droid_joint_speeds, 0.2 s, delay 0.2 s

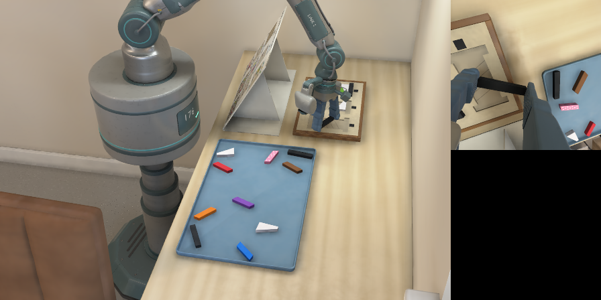R joints -17 53 99 -13 35 -131, 555 124 846, -6 -15 -99, -36 -92 16, 78. Torso joints 263. Base. Camera 958 -1368 1992, -35 70 -63, 91 41 -5

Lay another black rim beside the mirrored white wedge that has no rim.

[-0.35, 0.29, -0.63, 0.02, 0.29, -0.55, 0.18, 0.000, 0.000, 0.000, 0.00]
